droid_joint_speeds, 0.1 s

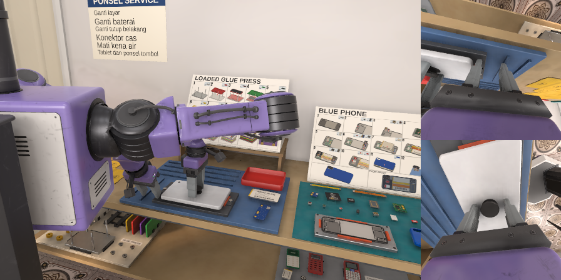R joints 126 80 35 124 60 84 126, 391 -337 51, 1 0 -100, -95 30 -1, 56. L joints 100 -18 63 93 44 74 -95, 386 -188 39, 48 -17 -86, 30 95 -1, 40. Torso joints 772. Camera -515 -398 527, 95 2 -32, 2 -100 1

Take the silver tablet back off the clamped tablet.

[0.00, 0.00, 0.00, -0.03, 0.02, 0.00, -0.03, 0.40, 0.00, 0.00, 0.00, 0.00, 0.00, 0.00, 0.00, 0.57, 0.000]
